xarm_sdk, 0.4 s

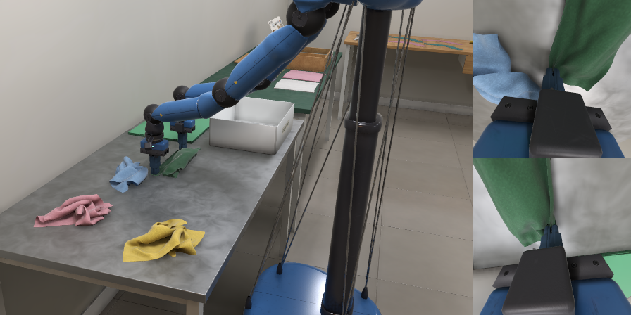R 596 -124 825, -1 0 -100, 100 -1 -1, 2. L 613 116 813, 0 0 -100, -100 1 0, 2. Base. Camera -140 1739 1612, 24 -89 -38, -96 -27 4
right.set_servo_cartesian([596.4, -124.4, 825.4, -179.6, -0.2, 89.6])
right.set_gripper_position(19)
left.set_servo_cartesian([612.9, 116.4, 813.4, -179.9, -0.1, -90.5])
left.set_gripper_position(16)
base.move(0.0, 0.0, 0.0)

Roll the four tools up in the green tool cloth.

right.set_servo_cartesian([602.2, -123.9, 833.8, -181.0, 0.1, 89.6])
right.set_gripper_position(0)
left.set_servo_cartesian([608.5, 116.4, 826.7, -178.9, -0.1, -90.5])
left.set_gripper_position(0)
